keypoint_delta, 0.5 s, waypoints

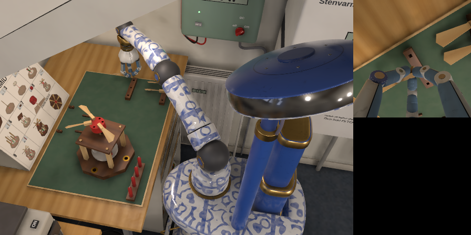R -209 1175 1249, 1 100 0, 33 -1 -94, 7, tips 0 -12 147, 8 4 145, -12 7 147. Base. Camera 2062, 0 77 64, 100 0 0

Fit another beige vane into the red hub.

R480424408513499494497500506t500509495i493496496m511490493 B500500500
